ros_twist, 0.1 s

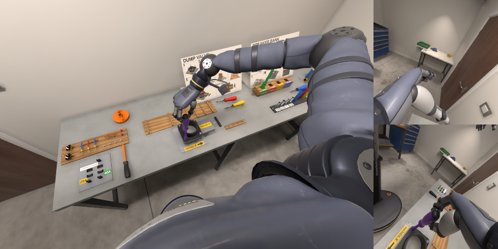R 438 -153 1132, -8 7 -99, -16 98 8, 21, tips 15 28 124, 24 65 125, 7 63 126, -11 43 56, -22 42 51. L 397 402 1464, 74 40 -54, 48 -88 0, 96, tips 15 12 123, 21 -106 124, 4 -106 125, -13 -107 122, -28 -104 102. Base. Head -22 57. Camera 114 -28 1616, 50 -20 -84, -38 -92 0

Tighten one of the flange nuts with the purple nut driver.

right_twist: {linear: {x: -0.001, y: 0.002, z: -0.029}, angular: {x: 0.03, y: -0.02, z: 0.25}}
right_gripper: {position: 0.006}
right_thumb: {thumb_x: 0.000, thumb_y: 0.000, thumb_z: 0.000}
right_index: {index_x: 0.000, index_y: 0.000, index_z: 0.000}
right_middle: {middle_x: 0.000, middle_y: 0.000, middle_z: 0.000}
right_ring: {ring_x: 0.000, ring_y: 0.000, ring_z: 0.000}
right_little: {little_x: 0.000, little_y: 0.000, little_z: 0.000}
left_twist: {linear: {x: 0.000, y: 0.000, z: 0.000}, angular: {x: 0.00, y: 0.00, z: 0.00}}
left_gripper: {position: 0.096}
left_thumb: {thumb_x: 0.000, thumb_y: 0.000, thumb_z: 0.000}
left_index: {index_x: 0.000, index_y: 0.000, index_z: 0.000}
left_middle: {middle_x: 0.000, middle_y: 0.000, middle_z: 0.000}
left_ring: {ring_x: 0.000, ring_y: 0.000, ring_z: 0.000}
left_little: {little_x: 0.000, little_y: 0.000, little_z: 0.000}
cmd_vel: {linear: {x: 0.000, y: 0.000}, angular: {z: 0.00}}
head: {pan: 0.00, tilt: 0.00}
